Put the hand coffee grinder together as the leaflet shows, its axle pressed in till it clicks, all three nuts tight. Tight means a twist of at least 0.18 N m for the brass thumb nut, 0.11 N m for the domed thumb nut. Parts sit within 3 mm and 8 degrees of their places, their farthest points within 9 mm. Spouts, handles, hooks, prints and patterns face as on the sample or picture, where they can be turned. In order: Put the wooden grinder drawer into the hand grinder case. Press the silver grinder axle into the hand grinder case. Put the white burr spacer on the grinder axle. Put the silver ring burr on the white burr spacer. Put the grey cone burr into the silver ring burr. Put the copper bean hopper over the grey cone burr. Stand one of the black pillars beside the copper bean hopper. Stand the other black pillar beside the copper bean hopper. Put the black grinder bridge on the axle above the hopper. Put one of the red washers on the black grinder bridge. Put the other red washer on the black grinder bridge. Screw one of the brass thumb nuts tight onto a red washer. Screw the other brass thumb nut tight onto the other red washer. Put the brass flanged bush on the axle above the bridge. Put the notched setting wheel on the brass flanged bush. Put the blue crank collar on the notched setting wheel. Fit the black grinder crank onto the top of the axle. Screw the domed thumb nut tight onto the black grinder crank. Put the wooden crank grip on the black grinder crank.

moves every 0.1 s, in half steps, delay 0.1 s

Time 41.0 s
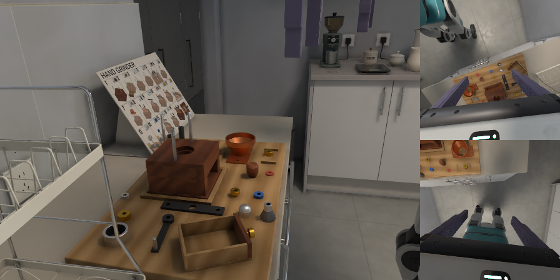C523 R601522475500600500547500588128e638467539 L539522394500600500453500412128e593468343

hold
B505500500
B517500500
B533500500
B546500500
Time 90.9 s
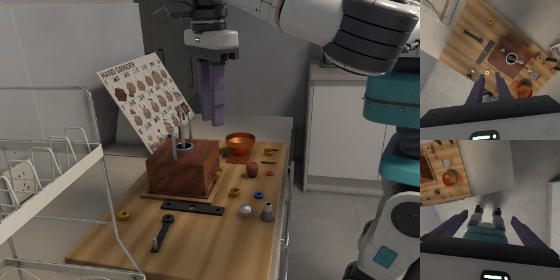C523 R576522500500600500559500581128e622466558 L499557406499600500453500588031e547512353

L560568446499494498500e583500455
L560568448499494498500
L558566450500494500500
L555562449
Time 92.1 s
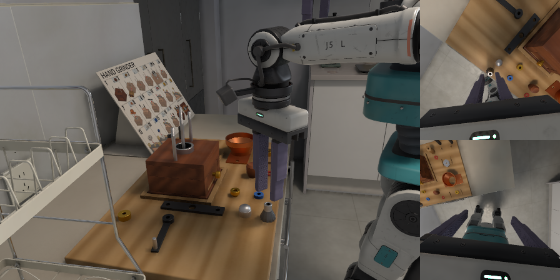C523 R576522500500600500559500581128e622466558 L524586384500600500447500585031e583510338

hold
L500502500
L500510500
L499522503499500498500
L499530503
L500532500
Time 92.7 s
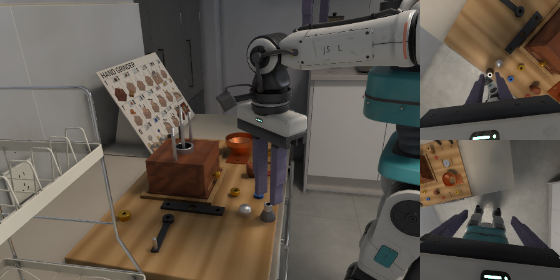C523 R576522500500600500559500581128e622465558 L524589384500600500447500585031e582510338

L500526500
L500516500
L500508500
hold
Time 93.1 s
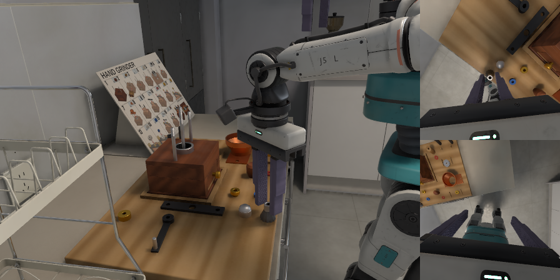C523 R576522500500600500559500581128e622465558 L524594384501600500447500585031e581510339

hold
L500498500500500500469
hold
L500500500
hold
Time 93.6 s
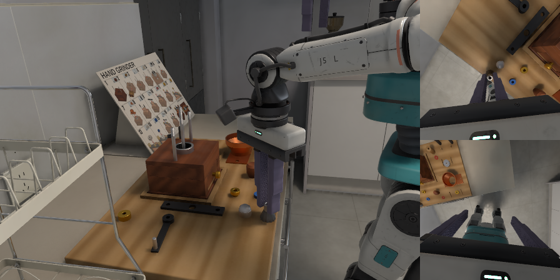C523 R576522500500600500559500581128e622465558 L524594384501600500447500585015e581510339

L500498500
L498488501
L498472504
L490452514e492508503
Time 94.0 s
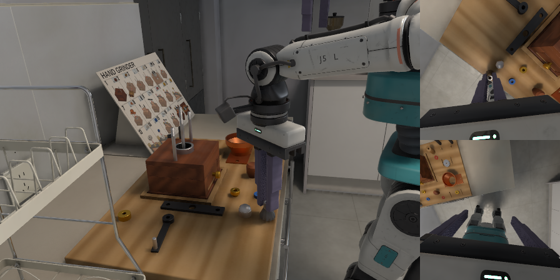C523 R576522500500600500559500581128e622466558 L523592384501600500447500585014e581510339

Re500506500 L475434525
L460428542e443512510
L447430555
L443434557
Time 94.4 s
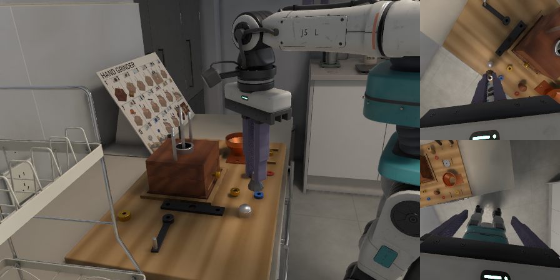C523 R576521500500600500559500581128e622466558 L517578391500600500447500585014e575511340

L443432557
L444430558
L444432558
L442432558
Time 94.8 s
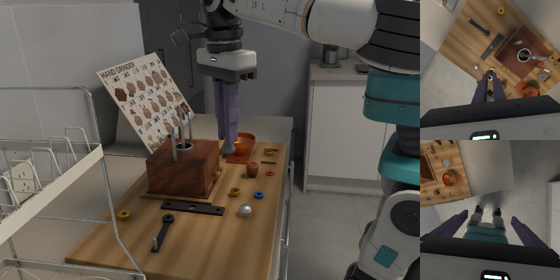C523 R576522500500600500559500581128e622466558 L505563404501600500447501585014e555512348

L442432558
L444432558
L446434557
L453444549e451474561
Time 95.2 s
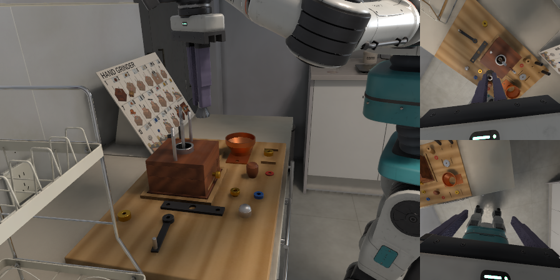C523 R576522500500600500559500581128e622466558 L492548417501600500447501585014e537511361

L462454538499500503500e471460544
L474472523
L487492510
L495506503
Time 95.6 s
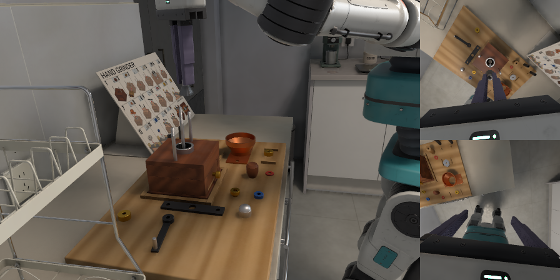C523 R576522500500600500559500581128e622466558 L485540424500600500447501584014e529504372

L498508501
hold
hold
hold
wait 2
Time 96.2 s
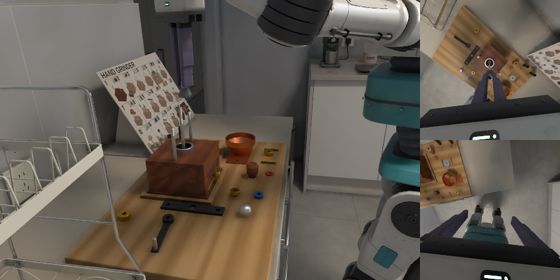C523 R576522500500600500559500581128e622466558 L485541424500600500447500585014e529505372

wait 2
L493506497
L489512493
L486514490
L486512490
L492512495
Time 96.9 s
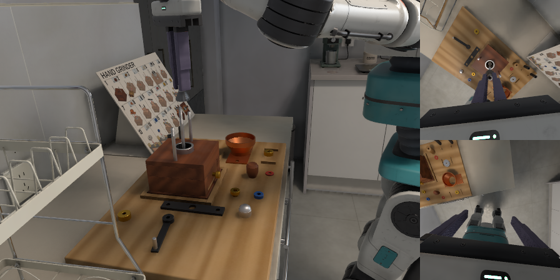C523 R576522500500600500559500581128e622466558 L483543423500600500447500585014e529505372

L497512499
L500512500
L500514500
L500520500
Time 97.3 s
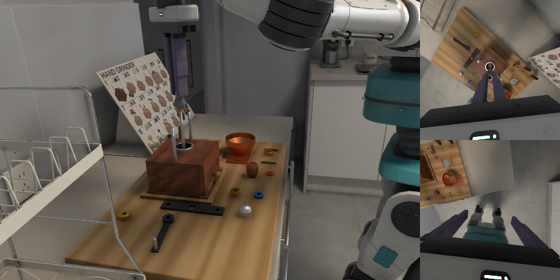C523 R576522500500600500559500581128e622466558 L482546422500600500447500585014e530506371

L500528500
L500536500
L500540500
L500532500
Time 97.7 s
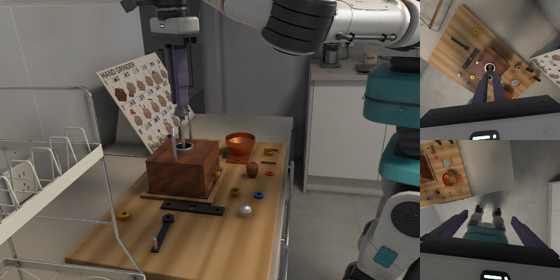C523 R576522500500600500559500581128e622466558 L482552422500600500447500584014e530508370

L500520500
L500508500
L500506500
hold
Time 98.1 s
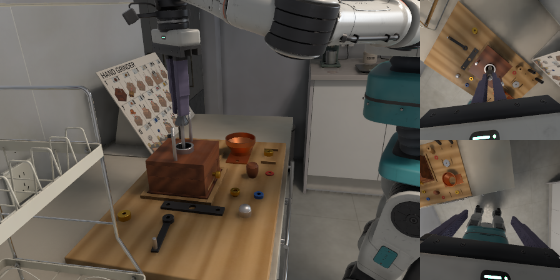C523 R576522500500600500559500581128e622466558 L482556422500600500446500584014e531509369

hold
hold
hold
L500510500
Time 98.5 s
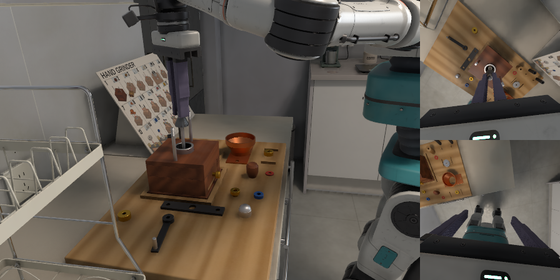C523 R576522500500600500559500581128e622466558 L481557422500600500446500584014e531509369

L500524500
L500544500
L500558500
L500560500
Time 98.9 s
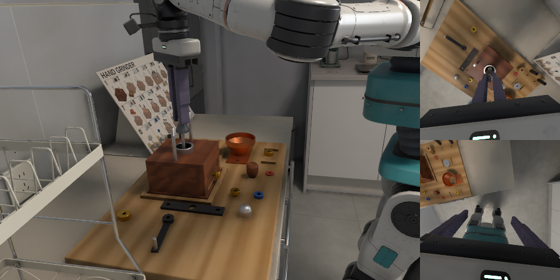C523 R576522500500600500559500581128e622466558 L481561422500600500447500585014e531510368

L500552500
L500536500
L500520500
L500508500
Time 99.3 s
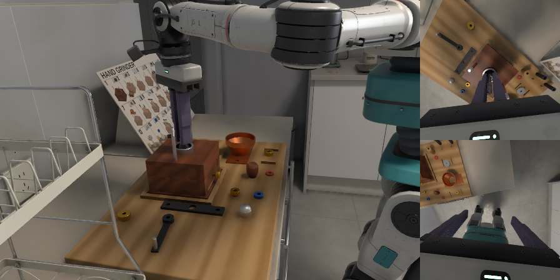C523 R576522500500600500559500581128e622466558 L481574422500600500447500585014e532513367

hold
hold
L500504500500500500510
hold
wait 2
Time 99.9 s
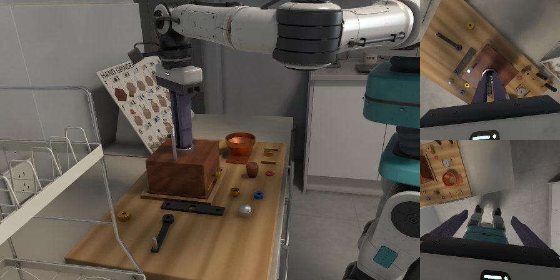C523 R576522500500600500559500581128e622466558 L481574422500600500447500585014e532513367

hold
hold
L502496499
L502486499
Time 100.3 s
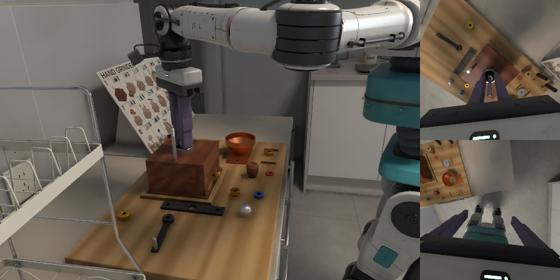C523 R576522500500600500559500581128e622466558 L481575422500600500447500585024e532513367

L500470500
L498446501
L500426500
L500418500e493480511
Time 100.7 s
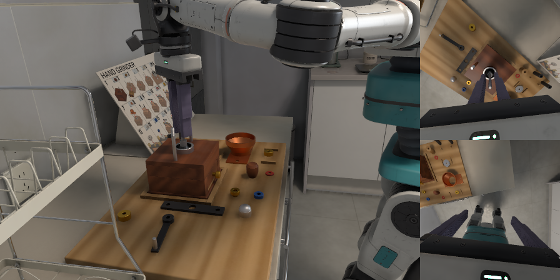C523 R576522500500600500559500581128e622466558 L481566422500600500446500584024e532512367

L501420502500500500540e493478511
L505438504500498500540e493482511
L508458509499496498540
L517482520499488498540
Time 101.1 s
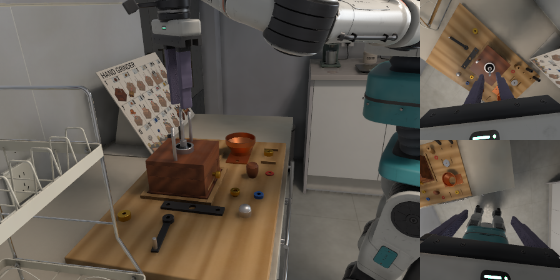C523 R576522500500600500559500581128e622466558 L482551423500600500446500584045e531508370

L530502533500480500540
L544524548500474500536
L552538557500470500500
L556550564500466500500
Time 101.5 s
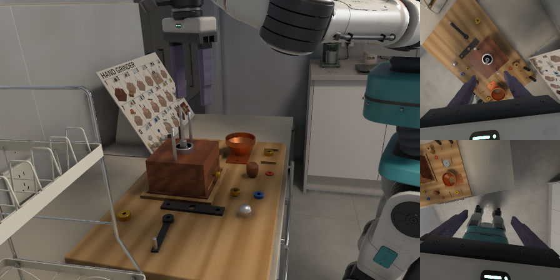C523 R576522500500600500559500581128e622466558 L490552431500600500433500574092e530508371

L559558564502464499500
L561562563502464499500
L558562563502464499500e486504523
L556562564502466499500
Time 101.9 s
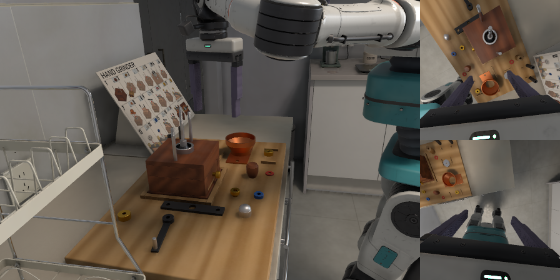C523 R576522500500600500559500581128e622466558 L503565445499600500416500554100e527510374

L554560560502466499500
L549554552501470497500
L539544544500476500500
L528532530500484500500
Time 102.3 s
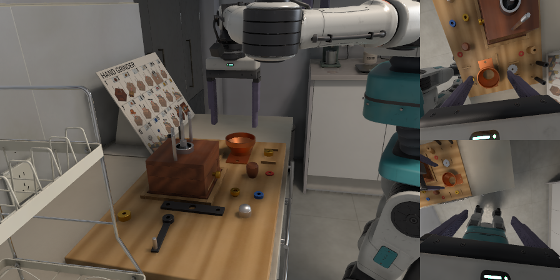C523 R576522500500600500559500581128e622466558 L514578457500600499405500532100e523512382

L515520517502490499500
L506514506
L501510502
hold
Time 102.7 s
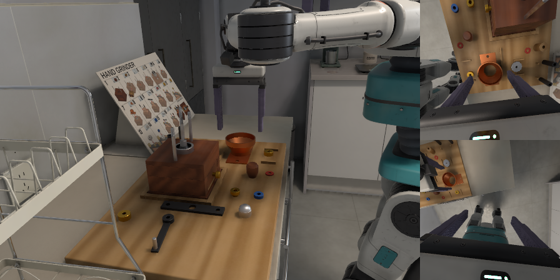C523 R576522500500600500559500581128e622466558 L517582461500600500403500526100e521514386

L500500500
hold
hold
L500512500
L500524500500498500500
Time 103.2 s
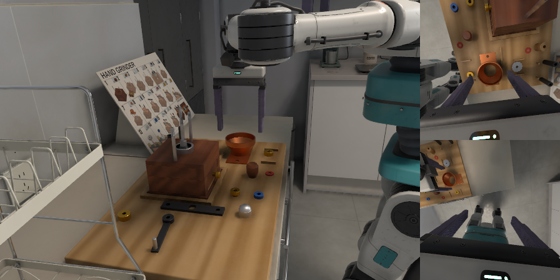C523 R576522500500600500559500581128e622466558 L517583461500600500404500526100e521514386

L500532500
L499534503
L498526501
L500516500
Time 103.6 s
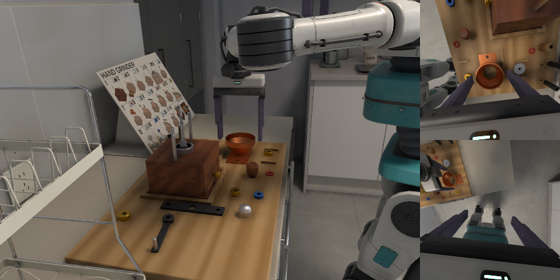C523 R576522500500600500559500581128e622466558 L517590461500600500403500525100e521516386

hold
L500502500
L500500500500500500460
L500500500500500500460
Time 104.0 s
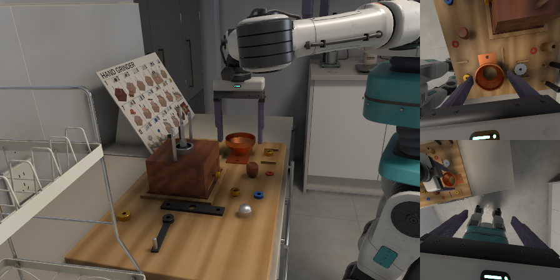C523 R576522500500600500559500581128e622466558 L517591461500600500403500525100e521517386

L500500500500500500460
L500500500500500500460
L500500500500500500490
L500500500500500500490
L500498500500500500490
L500488500
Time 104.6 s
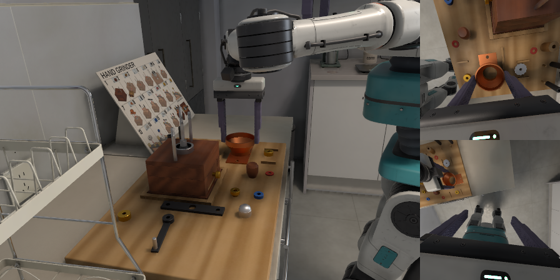C523 R576522500500600500559500581128e622466558 L517591461500600500403500525082e521517386

L498472497e500484500
L488446489
L479424478
L470412467
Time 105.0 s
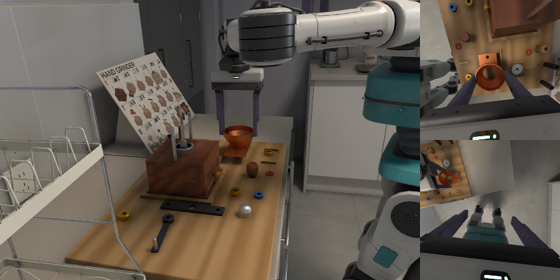C523 R576522500500600500559500581128e622466558 L515583459500600500403500525082e522514385

L464408461
L463408460
L463408460
L463410460
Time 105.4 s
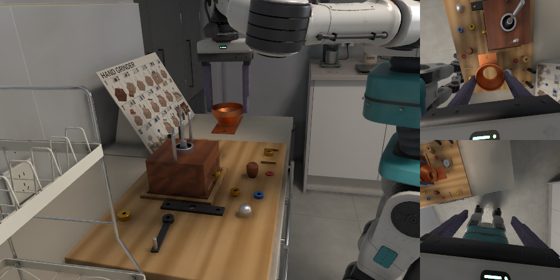C523 R576522500500600500559500581128e622466558 L508563450501600500403501526082e525509379

L463412460e508474490
L460420454
L454430449
L448454443
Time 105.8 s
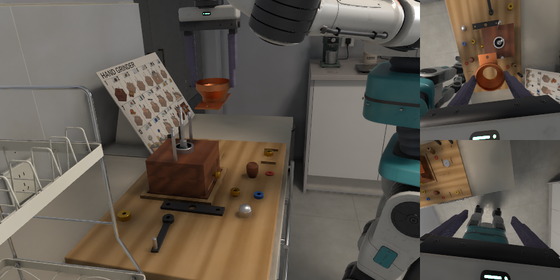C523 R576522500500600500559500581128e622466558 L499545441501600500403501526082e527505377

L442476437
L441492436
L443498439
L458508456
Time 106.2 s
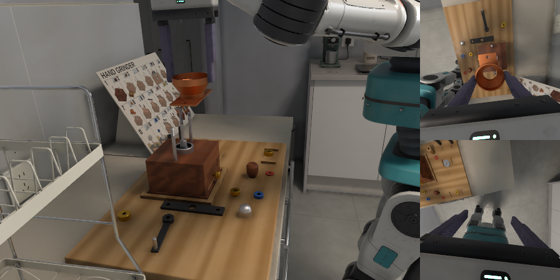C523 R576522500500600500559500581128e622466558 L486540427501600500403501526082e528504374

L476518473499502503500
L488530489
L498534497
L500526500
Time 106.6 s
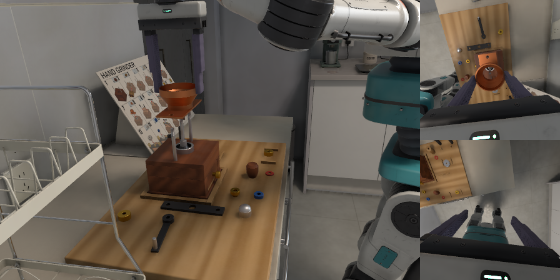C523 R576522500500600500559500581128e622466558 L481544422500600500404500526082e529506372

L501512502
hold
hold
L500498500
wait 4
L501500502
L499502503
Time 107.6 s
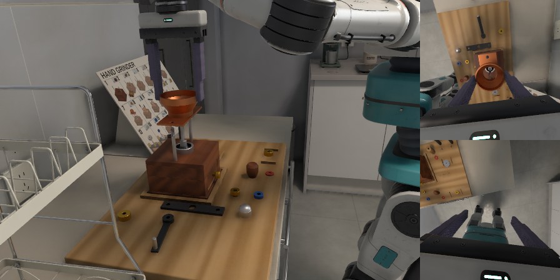C523 R576522500500600500559500581128e622466558 L481548422500600500404500526082e530507371

L498504501499498498500
L500508500
L500512500500500500500
L502516499
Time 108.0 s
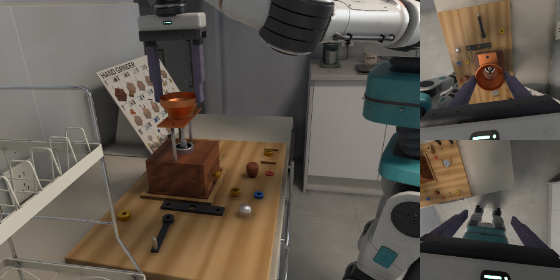C523 R576522500500600500559500581128e622466558 L481550422501600500403501526082e530508371

L502528499
L500540500
L500546500e508502490
L500546500
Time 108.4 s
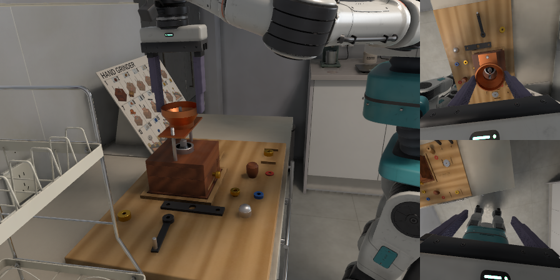C523 R576522500500600500559500581128e622466558 L481556422500600500403500526082e531509370

L501542502
L502542499
L502530499
L500516500
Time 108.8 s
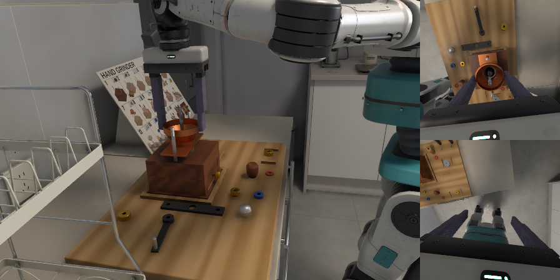C523 R576522500500600500559500581128e622466558 L481566422500600500403500526082e532511368

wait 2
L500498500
hold
L500500500500500500511
hold
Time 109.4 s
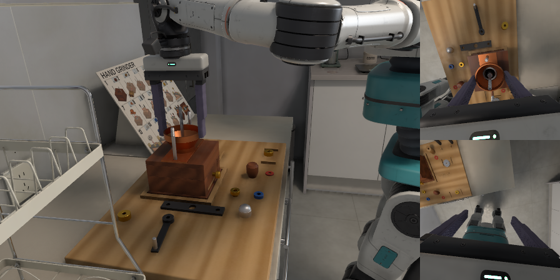C523 R576522500500600500559500581128e622466558 L481569422500600500403500526082e532511368

hold
hold
L500498500
L500486500
L501470502
